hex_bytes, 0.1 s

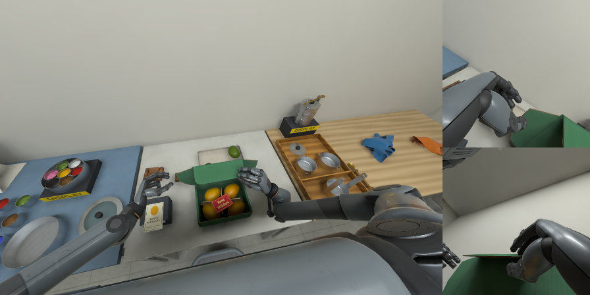R 82 560 298, -94 5 33, -2 -100 9, 23, tips 16 28 123, 25 65 125, 6 70 126, -13 40 66. L -221 555 278, 81 26 53, 55 -1 -84, 28, tips 17 -25 123, 26 -69 125, 6 -69 125, -13 -40 67. Base. Camera 771, 0 77 63, 100 0 0

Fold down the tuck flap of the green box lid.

7EE7F2777800800800CBB8008008008008008008007F17F6800800800800800800800800800B70800800800800800800800800800800800800800800800
